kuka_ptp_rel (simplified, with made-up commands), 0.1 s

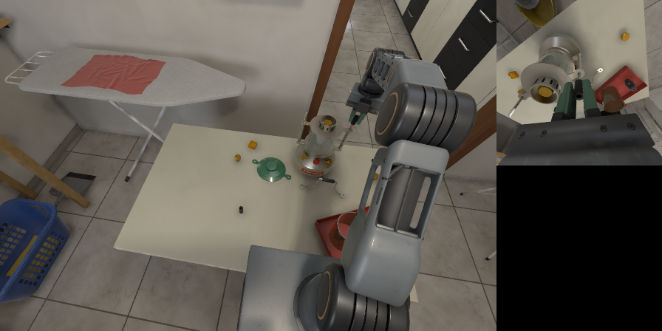R joints 9 43 70 0 67 10, 615 -91 277, 0 0 -100, -33 -94 0, 15. Torso joints 576. Base. Camera 11 177 812, 56 8 -83, 15 -99 0

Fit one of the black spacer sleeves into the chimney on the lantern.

PTP_REL {A1 0.00, A2 0.15, A3 0.16, A4 0.00, A5 -0.31, A6 0.00}
GRIP(0.5)
